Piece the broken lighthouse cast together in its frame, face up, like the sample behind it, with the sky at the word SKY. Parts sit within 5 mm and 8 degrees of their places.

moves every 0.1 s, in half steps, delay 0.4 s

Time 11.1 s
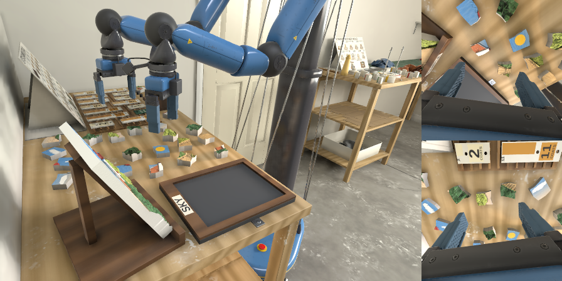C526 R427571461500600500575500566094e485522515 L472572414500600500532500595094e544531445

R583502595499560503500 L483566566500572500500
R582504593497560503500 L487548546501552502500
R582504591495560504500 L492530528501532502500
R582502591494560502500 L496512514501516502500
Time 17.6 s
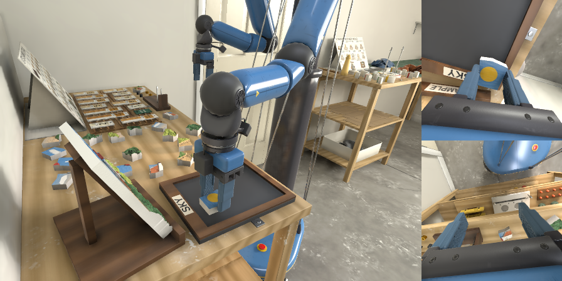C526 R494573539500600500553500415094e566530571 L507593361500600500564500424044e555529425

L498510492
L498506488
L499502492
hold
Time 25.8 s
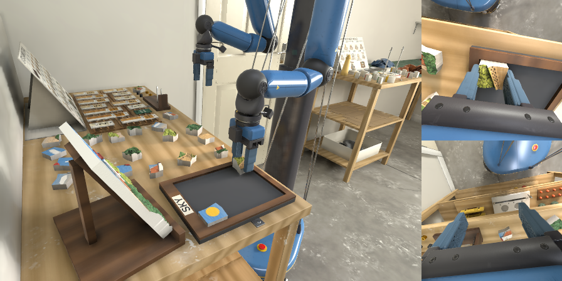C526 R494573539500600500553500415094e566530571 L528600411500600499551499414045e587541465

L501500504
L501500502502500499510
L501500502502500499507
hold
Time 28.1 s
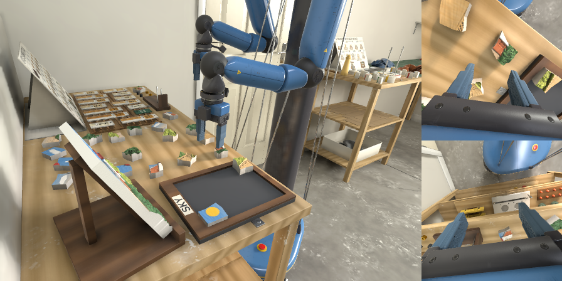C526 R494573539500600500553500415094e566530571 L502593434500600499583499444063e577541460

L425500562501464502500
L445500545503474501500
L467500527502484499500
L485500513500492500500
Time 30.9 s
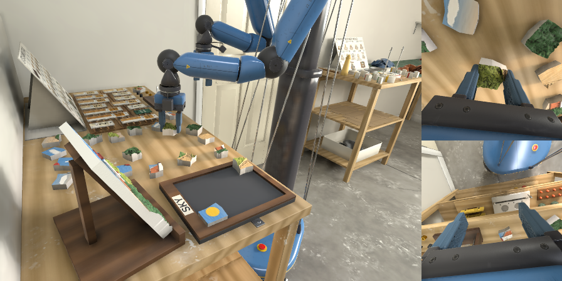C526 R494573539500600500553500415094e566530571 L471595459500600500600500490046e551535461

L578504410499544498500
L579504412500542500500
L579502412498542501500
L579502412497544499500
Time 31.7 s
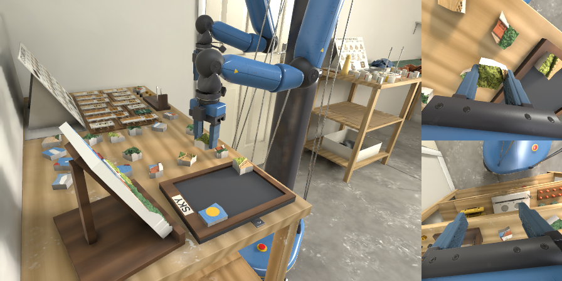C526 R494573539500600500553500415094e566530571 L503591423499600501576501435046e575541457

L515500482497508499500
hold
hold
L502510499
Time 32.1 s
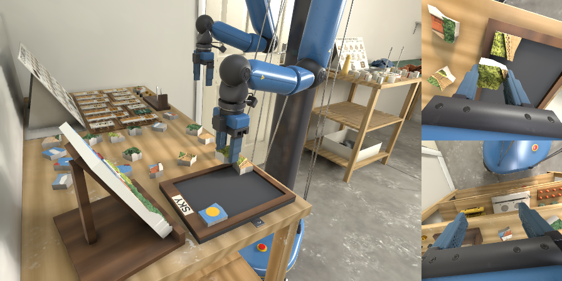C526 R494573539500600500553500415094e566530571 L517591407499600501556501417046e578541457

L502522499
L502530499
L500530500
L500526500
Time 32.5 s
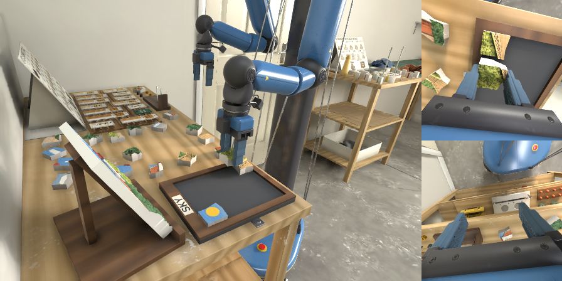C526 R494573539500600500553500415094e566530571 L518591405500600499553499415046e579541457

L501518502
L502510508
L504506511
L503502510
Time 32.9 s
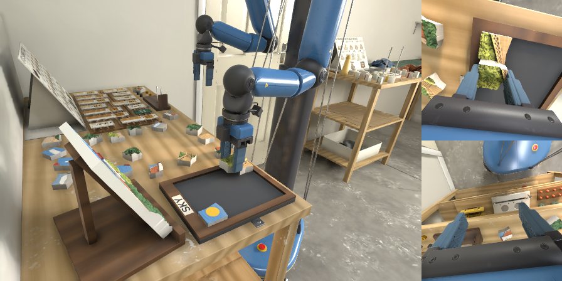C526 R494573539500600500553500415094e566530571 L519597405500600500554500416046e579541458

hold
hold
hold
L503500503502500499500
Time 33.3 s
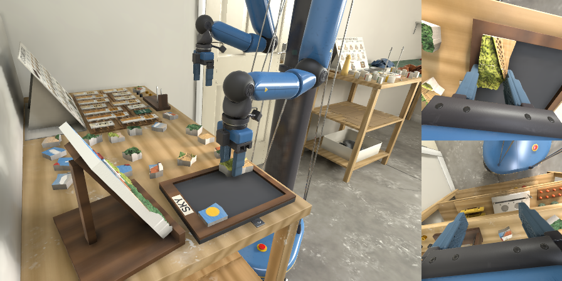C526 R494573539500600500553500415094e566530571 L519600406500600499553499415046e580541458

L501500502502500499510
L501500502502500499507
hold
hold
L500496500
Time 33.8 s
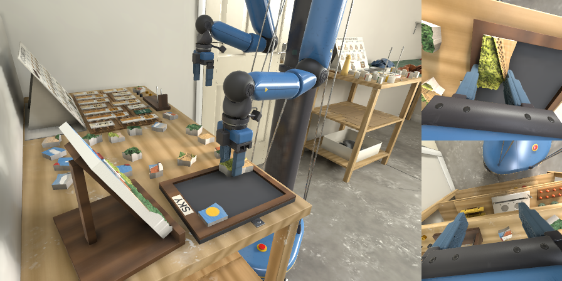C526 R494573539500600500553500415094e566530571 L519600406500600499554499416046e580541459

L500480500
L497464505500498500500
L483464539500490500500
L467474576500480500512
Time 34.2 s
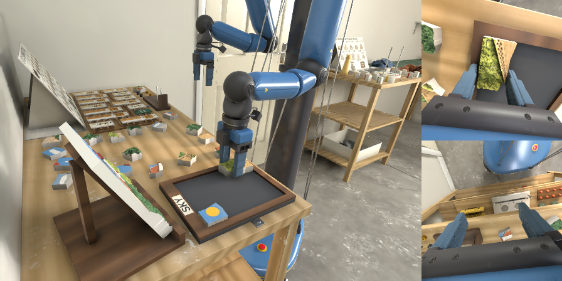C526 R494573539500600500553500415094e566530571 L519600406500600500554500416053e580541458

L460488597500474500500
L458498604502472499500
L456502606502472499500
L454502607501470502500
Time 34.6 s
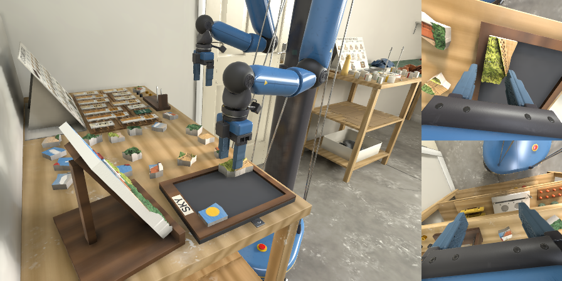C526 R494573539500600500553500415094e566530571 L517594410500600500556500417053e580541459

L453502608501470502500
L454502607503472501500
L454502607503472501500
L454502607502470499500
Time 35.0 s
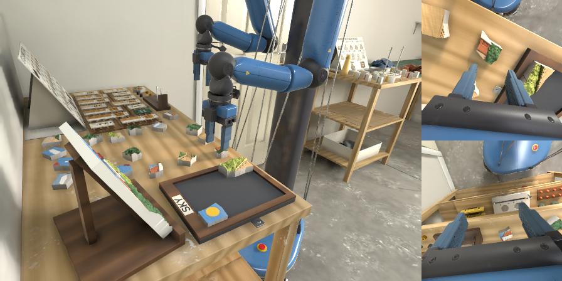C526 R494573539500600500553500415094e566530571 L508593432500600499572499431053e582542461

L456502600502472499500
L462502590503476501500
L473500565503484501500
L484500541503490501500
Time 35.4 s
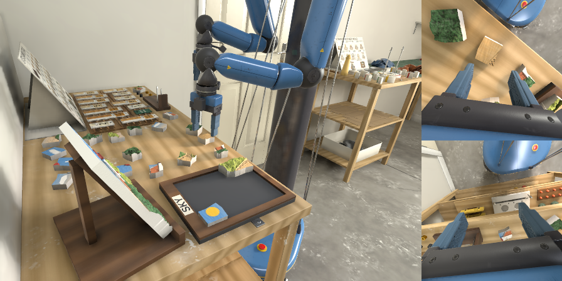C526 R494573539500600500553500415094e566530571 L498593455500600499585500448065e578541461

L492500520501494502500
L497500505500498500500
hold
L500500500
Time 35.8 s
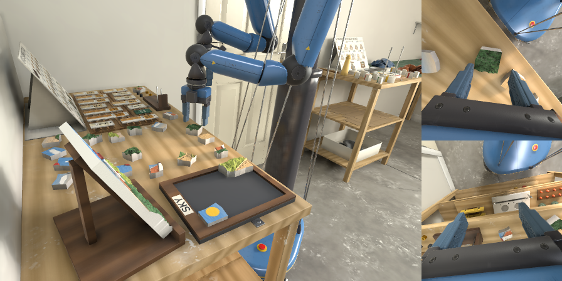C526 R494573539500600500553500415094e566530571 L490594474500600499593500463065e569540464

L500502500
L500516500
L500532500
L500538500
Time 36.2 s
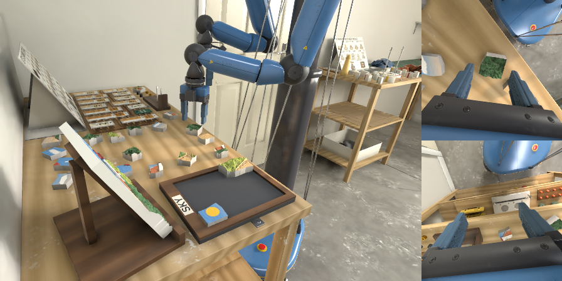C526 R494573539500600500553500415094e566530571 L489594476500600500594500466065e568540464

L500534500
L500524500
L500514500500500500460
L500506500500500500460
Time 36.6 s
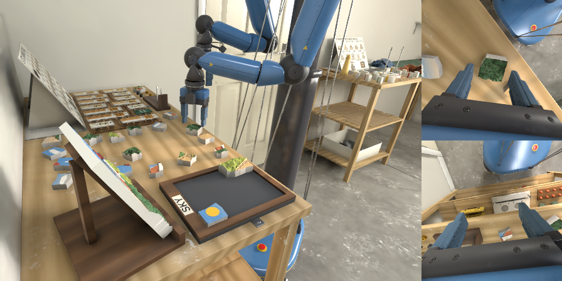C526 R494573539500600500553500415094e566530571 L489597476500600500594500466065e568540464

L500502500500500500460
L500500500500500500460
L500500500500500500490
L500500500501500502490
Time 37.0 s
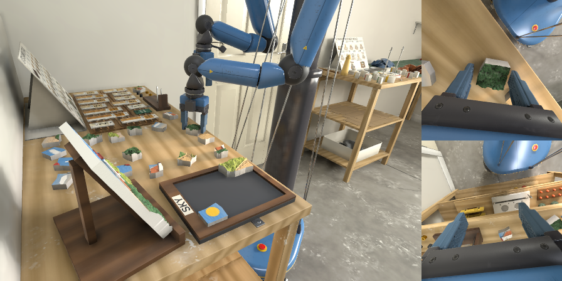C526 R494573539500600500553500415094e566530571 L489603476500600500594500466065e568540464

L500496500501500502490
L500478500
L503456495
L518442471499506498500
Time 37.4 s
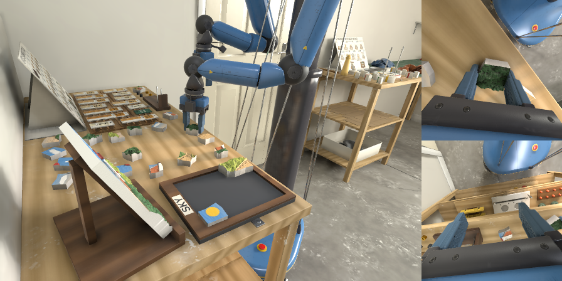C526 R494573539500600500553500415094e566530571 L489603476500600500594500466048e568540464

L537440440499512498500
L550462415500518500500
L560488399500522500500
L564502391499522498500
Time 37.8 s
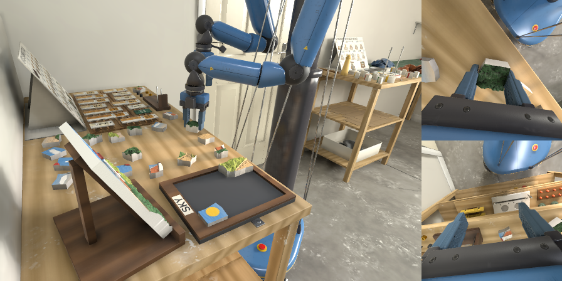C526 R494573539500600500553500415094e566530571 L489598476499600500594501466048e569540464

L562502392497522499500
L561502394497522499500
L563502394497522499500
L563502394497522499500
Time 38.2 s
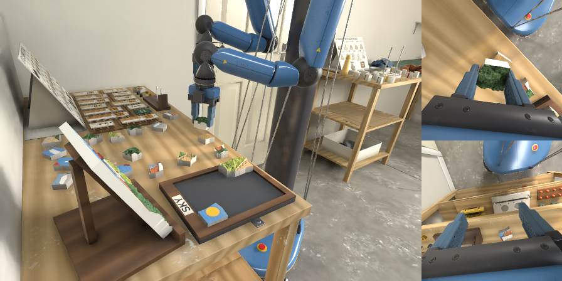C526 R494573539500600500553500415094e566530571 L499590459499600501589501454048e579541462

L562502392497522499500
L564502391497522499500
L564502391497522499500
L562502392499522498500
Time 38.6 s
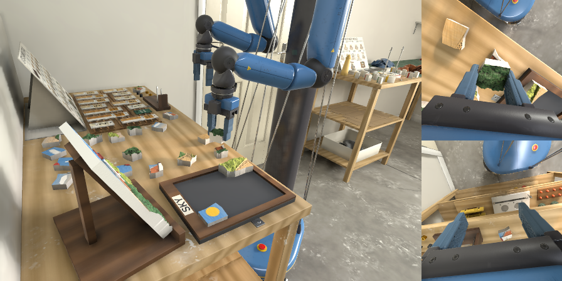C526 R494573539500600500553500415094e566530571 L513590436499600501580501440048e587542463

L560502393499522498500
L558502400497520499500
L554502407497518499500
L541500430497514499500
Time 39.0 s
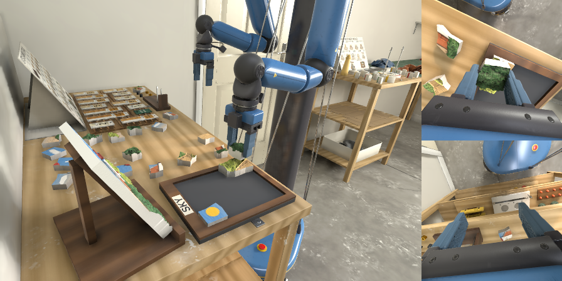C526 R494573539500600500553500415094e566530571 L526591412499600500569501428048e587542464

L526500456497510499500
L514500479
L504500492500502500500
hold
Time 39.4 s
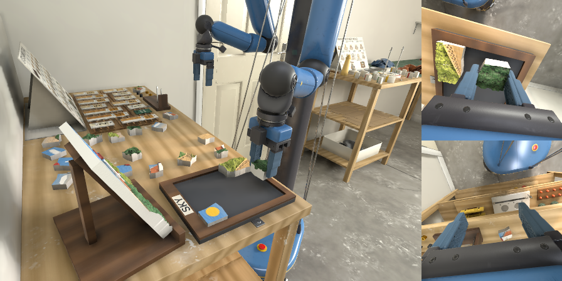C526 R494573539500600500553500415094e566530571 L539591391499600501557501418048e581541458

hold
L500508500
L499520498500502500500
L499528498
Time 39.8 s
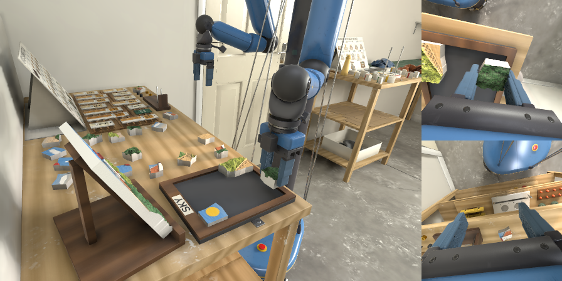C526 R494573539500600500553500415094e566530571 L543591385500600500553500415048e580541455

L500530500
L501526502
L500518500
L506510498
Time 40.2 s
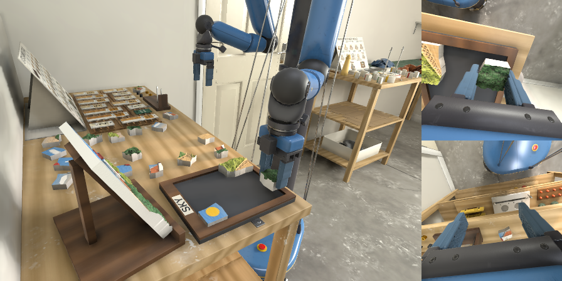C526 R494573539500600500553500415094e566530571 L543594384500600500553500415048e580541455

L511506496
L510502499
hold
L504500499
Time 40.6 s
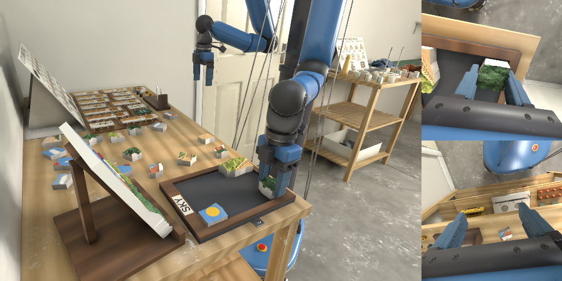C526 R494573539500600500553500415094e566530571 L543599384500600500552500415048e580541455

hold
hold
L502500499
L500500500499502498510
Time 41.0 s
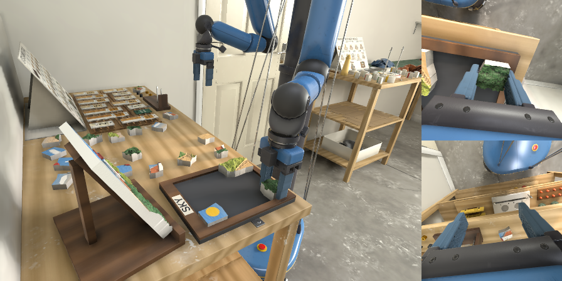C526 R494573539500600500553500415094e566530571 L544600384499600500553500415048e580541455

L500500500499502498507
L502500499500500500500
hold
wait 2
R497500499500500500472 L498496501
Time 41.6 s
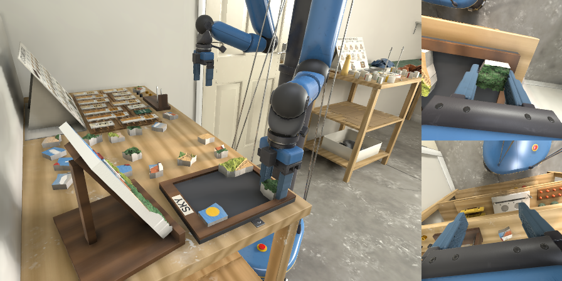C526 R494573539500600500553500415094e566530571 L544600384500600500552500415048e580541455

R479498498501506502500 L498480501
R455496496502512506500 L501460504
R421496490504520511500 L506440525
R395496485505528515500 L512430551500500500505
R381492483504532518500 L519442580
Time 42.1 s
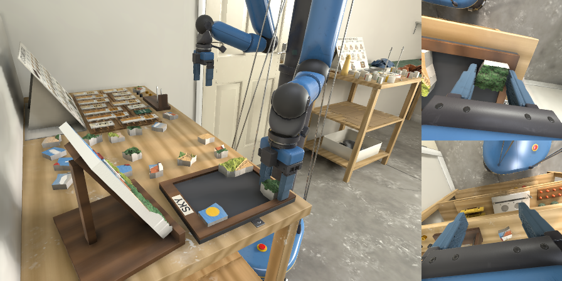C526 R494573539500600500553500415094e566531571 L544600384500600500552500415055e580541455

R379492484504532518500 L523460600
R379492484502532520500 L526470609
R379492484500532521500 L526472609502498499500
R381490483500530521500 L528472609
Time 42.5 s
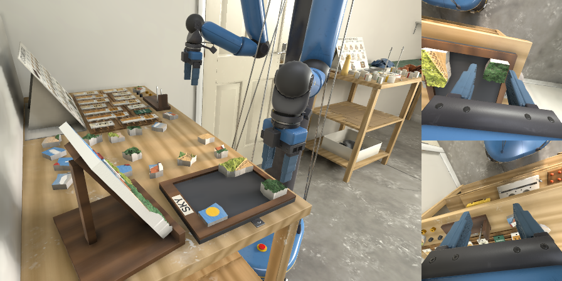C526 R478572537492600503540506408068e553537564 L545588389500600500552500415055e583542460

R381490481498530521500 L528472607
R379492482498530521500 L523474600
R379492482497530522500 L522478588
R379492482495530523500 L517484566
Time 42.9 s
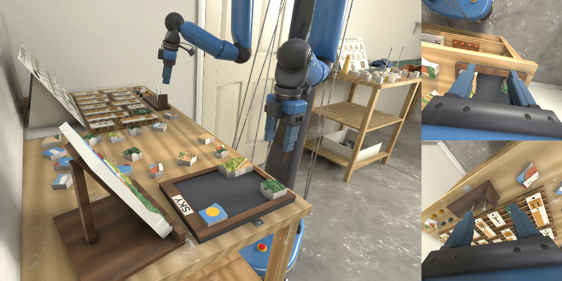C526 R451571533480598508515511402066e533541556 L550580412500600499553500415060e594540477

R381490481495530523500 L511490543
R390492483494526521500 L504496520
R400492484493522519500
R425494488497518516500
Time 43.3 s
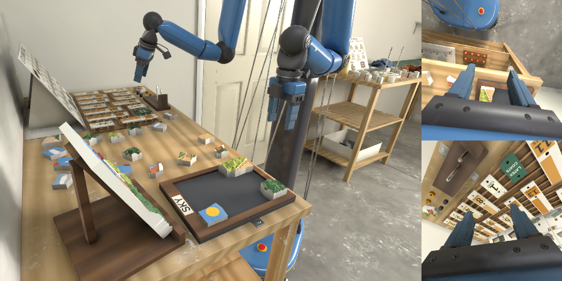C526 R424569529468594513490510401066e514541548 L556574433500600499553500415060e611533489

R454496494497512511500
R480500498
hold
L503500501
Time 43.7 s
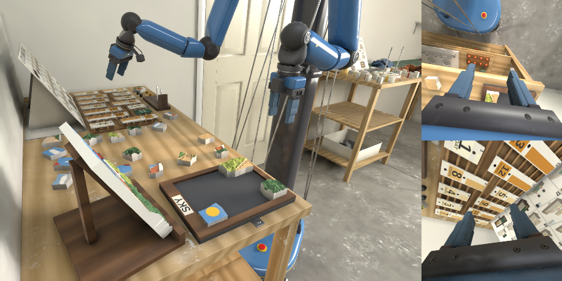C526 R400567525457589517469503405066e497536542 L557573439500600500553500415060e617531490

hold
B500500501
B500501507
B501503519
